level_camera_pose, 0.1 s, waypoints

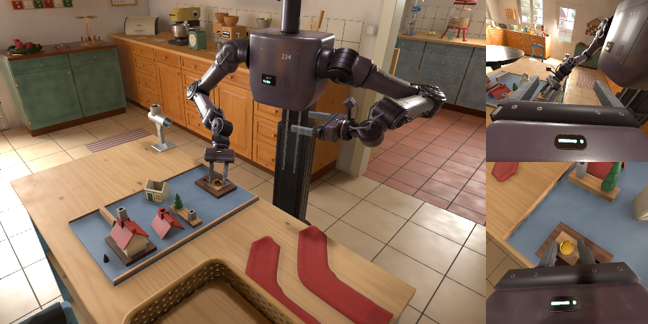R -91 664 1023, -7 75 -65, -99 0 10, 40. L 199 395 957, -81 7 58, 58 -6 81, 110. Base. Camera 712, 0 50 87, 100 -1 0
R477666506493575435401500510040 L550599489419507558558494581110 B500500500

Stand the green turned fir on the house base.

hold
